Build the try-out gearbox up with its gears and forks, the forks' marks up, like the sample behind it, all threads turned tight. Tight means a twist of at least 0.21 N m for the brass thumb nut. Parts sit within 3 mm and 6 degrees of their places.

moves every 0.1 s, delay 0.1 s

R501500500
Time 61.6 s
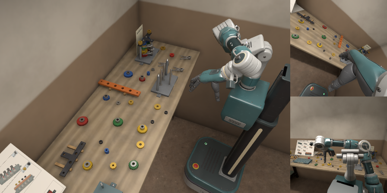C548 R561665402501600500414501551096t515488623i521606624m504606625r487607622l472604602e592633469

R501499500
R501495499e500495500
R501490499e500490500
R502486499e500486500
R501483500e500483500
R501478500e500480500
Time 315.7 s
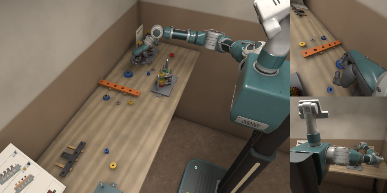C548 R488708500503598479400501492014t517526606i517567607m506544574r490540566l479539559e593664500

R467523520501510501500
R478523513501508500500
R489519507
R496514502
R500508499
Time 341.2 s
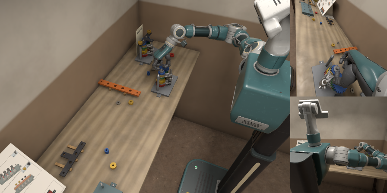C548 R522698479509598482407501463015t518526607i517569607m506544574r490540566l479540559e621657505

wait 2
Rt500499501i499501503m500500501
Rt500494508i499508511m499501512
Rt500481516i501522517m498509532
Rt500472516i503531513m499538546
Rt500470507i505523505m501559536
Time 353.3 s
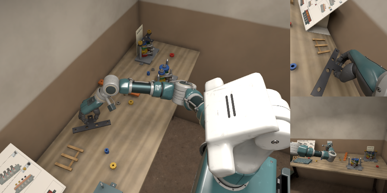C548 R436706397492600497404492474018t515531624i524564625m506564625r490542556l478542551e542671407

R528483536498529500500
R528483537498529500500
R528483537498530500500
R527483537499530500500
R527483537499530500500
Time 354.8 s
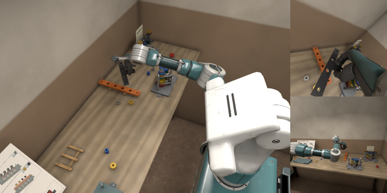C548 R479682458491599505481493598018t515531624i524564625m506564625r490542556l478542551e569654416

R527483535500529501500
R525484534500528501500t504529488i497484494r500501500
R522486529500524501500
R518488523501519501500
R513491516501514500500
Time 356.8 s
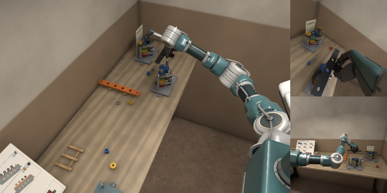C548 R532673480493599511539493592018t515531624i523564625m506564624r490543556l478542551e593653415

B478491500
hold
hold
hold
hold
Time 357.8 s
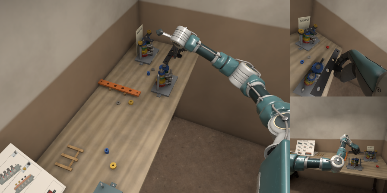C548 R539673479493599511539493592018t515531624i523564625m506564625r490543556l478542551e604653415

hold
R501500498
R500509499
R499519500
R497526500
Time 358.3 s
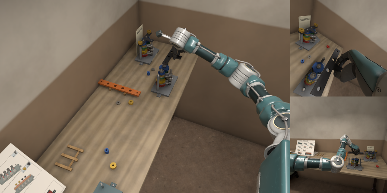C548 R539676479493599511539493592018t515531624i523564625m505564625r490543556l478542551e604654414

R498527500
R498520500
R499512499
R500506498
R501503498
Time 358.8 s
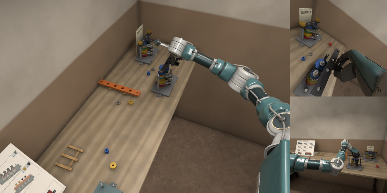C548 R538687480494599511539493592018t515531624i523564625m505564625r490543556l478542551e604658413

R501501498
R501501498
R500501498
hold
R501499498t503529488i499483494
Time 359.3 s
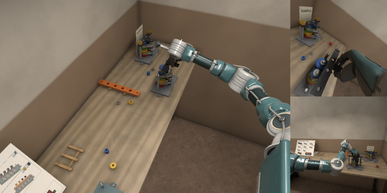C548 R538689480493599511539493592018t515531624i523564625m505564625r490543556l478542551e604659413

R501499499
hold
hold
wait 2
R499499498501499500500
R497500498
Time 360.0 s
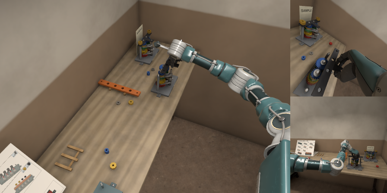C548 R538689480493599511539493592018t514531624i524564625m505564625r490543556l478542551e604659413

R495501498
R495501499500500500500
R496501499499500499500
R496501499
R495501499
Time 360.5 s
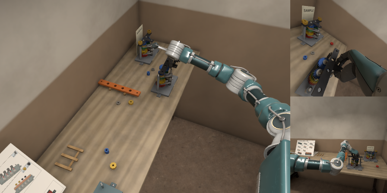C548 R535691480494599511538492592018t514531624i524564625m505564625r490543556l478542551e602660413

R496501499500499500500
R496501499
R496501499
R495501499500500499500
R495500499
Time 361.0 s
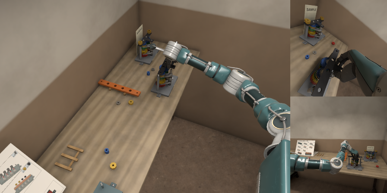C548 R533693481495599510537493592018t514531624i524564625m505564625r490543556l478542551e598660412

R497501499500499500500
R499502499500498500500
R501502498
R501502497501503501500
R500502497
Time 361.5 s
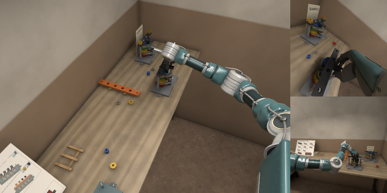C548 R531694481496599509536493593018t514531624i524564625m505564625r490543556l478542551e597661412

R500502498500500500500
R501503499
R502504499
R501498499
hold
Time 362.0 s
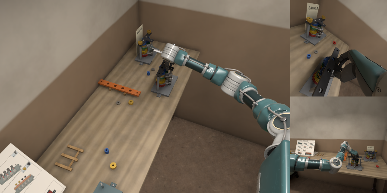C548 R531696481496599510537492592018t514531624i524564625m505564625r490543556l478542551e596662412

Rt505529488m500487494
hold
hold
hold
hold
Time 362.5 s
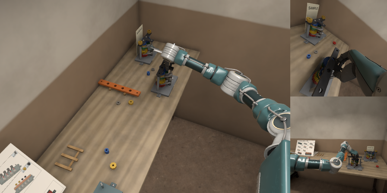C548 R531695481496599510537493592018t515531624i524564625m506564625r490543556l478542551e596661412

R501499498500500499500
R500498498499501498500
R500497499498501497500
R500497499498501496500
R500497499498502496500
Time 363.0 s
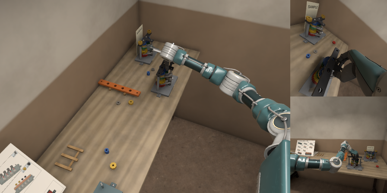C548 R531695481498600508538493592018t515531624i524564625m506564625r490543556l478542551e594661412

R500497498498502496500
R500497499499501496500
R500497499499501496500
R500495499498502496500
R500495499498502496500
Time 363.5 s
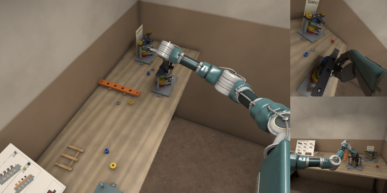C548 R531695481506600505540493592018t515531624i524564625m506564625r490543556l478542551e589660411

R500497499499500498500
R501501499500498499500
R501502498500500500500
R501501498501504500500
R500501498
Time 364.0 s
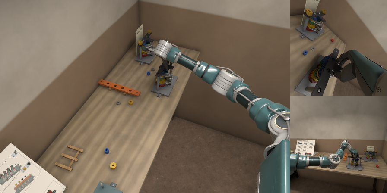C548 R531695481510599502540494592018t515531624i524564625m506564625r490543556l478542551e586659411

R501502498500500500500
R501503498500498501500
R501503499
R501504499
R501504498
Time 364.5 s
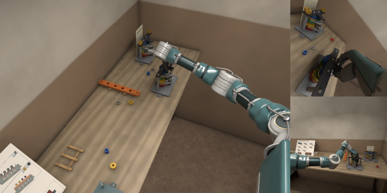C548 R531697481510599503541494591018t515531624i524563625m506564625r490543556l478542551e585660410

R501504499
hold
hold
R501498499
hold
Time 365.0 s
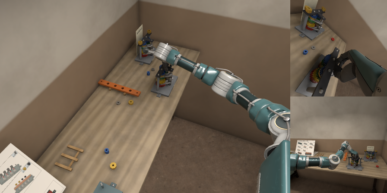C548 R531698481510599503541493591018t515531624i524563625m506564625r490543556l478542551e585660410

Rt506529488m500488495
R501499498
hold
hold
R500500499t503517495i498491497m499493498
Rt500502500i500499500m500499500
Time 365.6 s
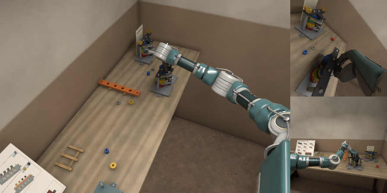C548 R531698481510599503541494591018t515531624i524563625m507564625r490543556l478542551e586660410

Rt500499500i500501500m500501500
Rt500499500i500502500m500502500
Rt501499500i500502500m500502500
Rt501499500i500503500m500503500
Rt501493499i500507500m500506500r500499502l500499501
Rt500494499i500508500m500504500r500500504l501498505
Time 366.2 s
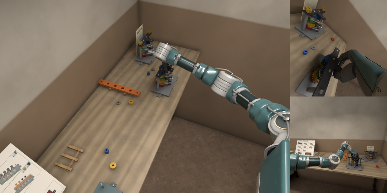C548 R531698481510599503541493591024t515527625i524566625m507567625r490543556l478542551e585660410

Rt499496500i500508500r500499504l500498504
Rr500497504l501498506
Ri500501500r500498504
Rt500501500i500498500r500499505l501500504
Ri500497500l500500502
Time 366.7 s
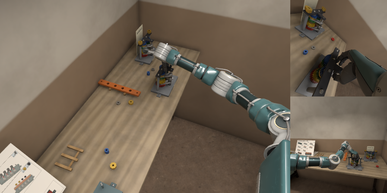C548 R531698481510599503541493591037t515521625i524575625m507571625r490540562l479539557e585660410

hold
hold
R501492498
R501486498
R501483498i500499500
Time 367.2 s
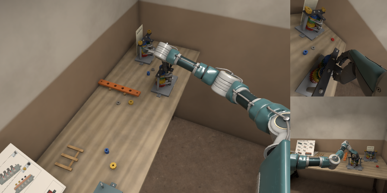C548 R531697481510599503541493591034t515522624i524572625m507571625r490540566l478539559e585660410

R501486498
R501490498
hold
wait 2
Rt500499500i500502501
Rt500492501i498510502m499491494
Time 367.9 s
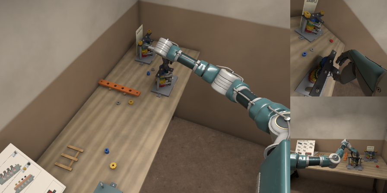C548 R531692481510599503541493591034t515522624i524572625m507571625r490540566l478539559e585658411

Rt500480502i496522502m498478478
Rt500473500i494527499m499474459
Rt500475497i494522496m502483461
Ri495512496
Rt500492498
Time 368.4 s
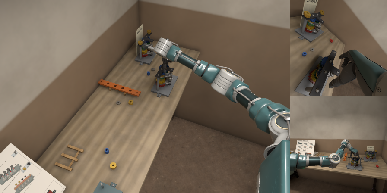C548 R531692481510599503541493591065t515493624i517602625m506543581r490540566l478539559e585658411

Rm500501495
hold
hold
R501487499t500505502i500494501
R500475497500499500500t500511502i500489501
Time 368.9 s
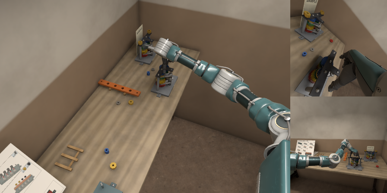C548 R531692481510599503541493591070t515488623i515602625m506544574r490540566l478539559e585658411

R492470490500493500500t500511501i500490500
R482476482500485501500t500511500
R472495475499478501500i500494499
R466515470499474502500t500506499i500490500
R463526468499471502500t500510500i500489500
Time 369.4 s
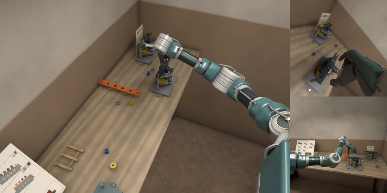C548 R522683474508600504518495598047t515503624i515587626m506544574r490540566l478539559e586656411

R463527468499471502500t500512500i500489500e507513497
R463526468498471502500t500511500i500495500
R463526468498471502500t500510500i500495500
R462527467498471502500t500501500i500494499
R463527468498471502500t501511498i501484497m500500497r500500498l501500498
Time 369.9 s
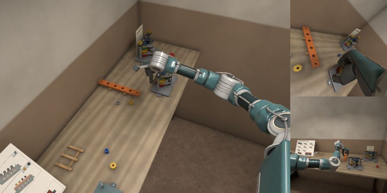C548 R502698457503600504466498594025t515518625i515574626m506544574r490540566l478539559e588664409

R464527470498472501500t500502500i499499500m499500500r500500501l501500500
R467527473498475501500t500508499i500496499m499500500r500501500
R475528478498480501500t499498500i499507501m500500502r500500501l500500501
R484527485499487501500
R493521492500493501500t500497501
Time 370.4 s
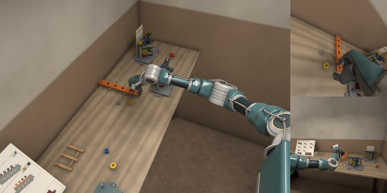C548 R485713444501600500430501571017t515524624i515569625m506543574r490540566l479539559e583670405

R498513496
R501507499
R500503499
R500501499
hold
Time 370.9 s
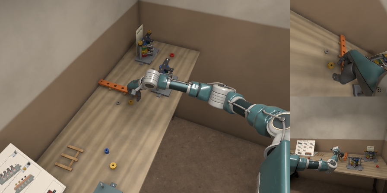C548 R484719443500600500427500568021t515522625i515572625m506543575r490540566l479539559e582673404

hold
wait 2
R495503498500505500500
R489508498500509500500
R487514497500509500500
R491517498500507500500
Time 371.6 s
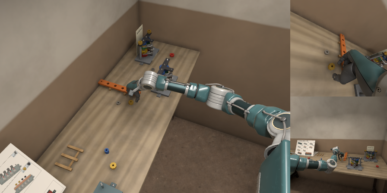C548 R482721443500600500431500573021t515522625i515572625m506543575r490540566l479539559e579674402

R497515498500504500500
R500510498
R501505499
hold
hold
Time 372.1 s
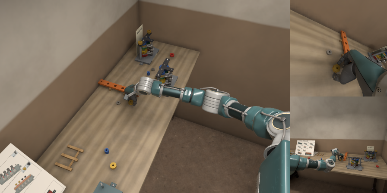C548 R479727443500600500436500577021t515522625i515572625m506543575r490540566l479539559e575676399

Rt500505500i500498500
Rt500507500i500496500
Rt500507500i500496500
Rt500506500i500496500
Rt500500499i500495500
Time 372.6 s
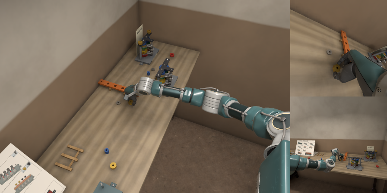C548 R479727443500600500436500577014t515527625i515569625m506543574r490540566l479539559e575676399

Rt500503499i500497500
Rt501508498i501493498m500500498r500500498l500500499
Rt502514497i502489497m500500497r500500497l501500497
Rt501514496m500500497r500500497
Rt501514496i501488497m500500497r500500497l501501497
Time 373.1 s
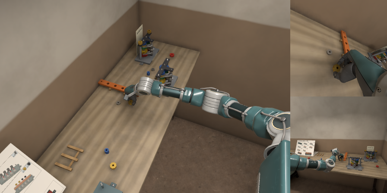C548 R479727443500600500436500577011t515529624i515567625m506544573r490540564l479539558e575676399

Rm500500497r500500497
Rm500500497r500500497l500500498
Rm500500497r500500497l500500498
R501497498
R502487499500499500500m500500497r500501497l500501498
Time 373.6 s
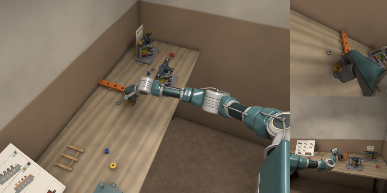C548 R479727443500600500436500577011t515530624i515567625m506544568r491540560l479540554e575676399

R504475501500497500500e505489509
R514465509501489500500t501512497m500500497l500501498
R525460516501480500500m500501498r499501499
R532458521500475500500
R534458522500473500500
